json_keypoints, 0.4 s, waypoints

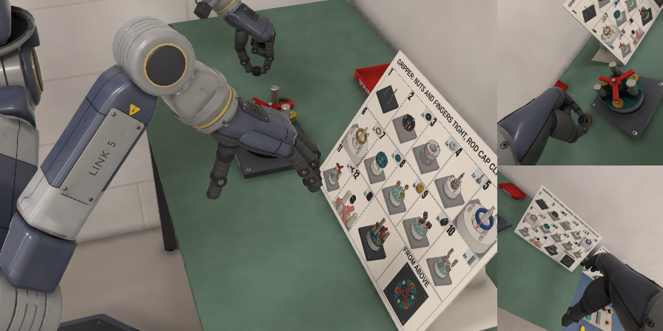R 375 -380 327, 0 0 -100, 100 0 0, 96, tips 15 -12 123, 21 106 124, 4 106 125, -13 107 122, -28 104 102. L 539 197 128, 0 0 -100, -90 44 0, 6, tips 15 -33 124, 15 -62 125, 6 -45 63, -10 -43 56, -22 -42 51. Base. Camera 199 -973 865, 20 74 -64, 96 -28 -2
{"right": {"points": [375.4, -379.5, 447.0, 317.1, -379.5, 327.1, 433.1, -379.5, 326.9], "thumb": [15.0, -12.1, 123.1], "index": [21.1, 105.7, 124.2], "middle": [4.0, 106.3, 125.3], "ring": [-12.5, 106.7, 121.6], "little": [-28.1, 104.4, 102.2]}, "left": {"points": [539.4, 196.9, 247.8, 527.5, 202.2, 127.8, 550.8, 190.9, 127.8], "thumb": [14.8, -32.9, 124.2], "index": [15.3, -62.4, 125.1], "middle": [6.5, -45.3, 63.0], "ring": [-10.0, -42.6, 55.7], "little": [-21.8, -41.7, 50.6]}, "base": [0.0, 0.0, 0.000]}

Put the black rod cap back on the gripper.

{"right": {"points": [375.4, -379.7, 446.9, 317.1, -379.6, 327.0, 433.1, -379.7, 326.8], "thumb": [14.9, -12.0, 123.1]}, "left": {"points": [535.7, 102.1, 266.5, 526.7, 106.9, 146.5, 544.2, 97.1, 146.5], "thumb": [15.3, -41.8, 121.6], "index": [16.3, -52.3, 122.1], "middle": [6.4, -45.4, 63.1], "ring": [-10.1, -42.9, 55.5], "little": [-21.4, -41.7, 50.5]}}
